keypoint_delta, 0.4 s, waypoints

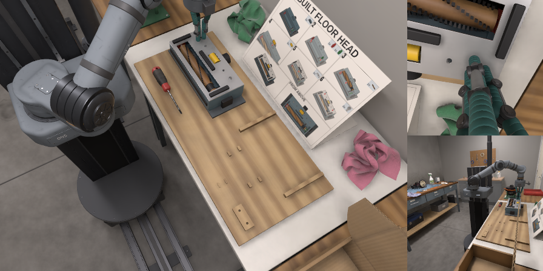R -14 795 783, 0 100 -1, -100 0 5, 9. Base. Camera 894, 0 89 45, 100 0 0

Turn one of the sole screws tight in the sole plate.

R499499500505500473496500527 B500500500
